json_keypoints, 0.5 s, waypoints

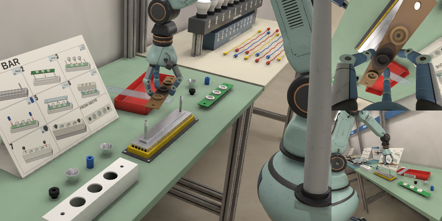R 419 8 138, 0 0 -100, 97 25 0, 56, tips 0 -38 147, 31 18 146, -30 18 146. Base. Camera -145 1024 647, 42 -79 -45, -87 -49 5
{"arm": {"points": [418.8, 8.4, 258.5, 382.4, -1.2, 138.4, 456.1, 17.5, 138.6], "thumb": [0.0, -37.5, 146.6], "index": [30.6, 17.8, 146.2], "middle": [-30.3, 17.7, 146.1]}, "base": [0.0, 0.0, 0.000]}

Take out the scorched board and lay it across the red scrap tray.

{"arm": {"points": [499.4, -84.4, 244.5, 481.4, -108.7, 124.5, 518.4, -60.6, 124.5], "thumb": [0.0, -27.9, 144.3], "index": [27.7, 11.5, 144.9], "middle": [-28.0, 11.0, 145.0]}, "base": [-0.1, -0.2, 0.000]}
